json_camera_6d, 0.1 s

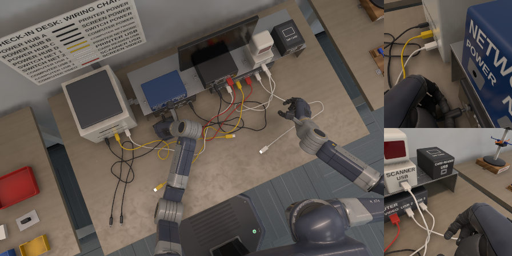R 352 -77 1143, -40 -8 91, 53 -83 16, 13, tips 15 27 124, 15 67 125, 7 43 74, -10 40 66, -21 39 59. L -113 -33 1251, 2 -35 94, 89 -41 -17, 1, tips 18 -35 107, 19 -58 108, 6 -45 63, -10 -43 56, -22 -42 51. Base. Camera 1996, 0 -19 -98
{"right": {"position": [0.352, -0.077, 1.143], "rotation": [-0.745, -0.552, -0.374, 0.534, -0.830, 0.162], "gripper": 0.013, "thumb": [0.015, 0.027, 0.124], "index": [0.015, 0.067, 0.125], "middle": [0.007, 0.043, 0.074], "ring": [-0.010, 0.040, 0.066], "little": [-0.021, 0.039, 0.059]}, "left": {"position": [-0.113, -0.033, 1.251], "rotation": [-0.448, -0.839, -0.307, 0.894, -0.415, -0.170], "gripper": 0.001, "thumb": [0.018, -0.035, 0.107], "index": [0.019, -0.058, 0.108], "middle": [0.006, -0.045, 0.063], "ring": [-0.010, -0.043, 0.056], "little": [-0.022, -0.042, 0.051]}, "base": [0.000, 0.000, 0.000]}

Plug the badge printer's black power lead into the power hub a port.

{"right": {"position": [0.351, -0.078, 1.143], "rotation": [-0.746, -0.552, -0.373, 0.534, -0.830, 0.162], "gripper": 0.013, "thumb": [0.014, 0.027, 0.124], "index": [0.015, 0.067, 0.125], "middle": [0.007, 0.044, 0.074], "ring": [-0.010, 0.040, 0.066], "little": [-0.021, 0.039, 0.060]}, "left": {"position": [-0.114, -0.036, 1.250], "rotation": [-0.448, -0.838, -0.311, 0.894, -0.414, -0.171], "gripper": 0.000, "thumb": [0.021, -0.061, 0.087], "index": [0.024, -0.032, 0.088], "middle": [0.006, -0.045, 0.063], "ring": [-0.010, -0.043, 0.056], "little": [-0.021, -0.041, 0.052]}, "base": [0.000, 0.000, 0.000]}
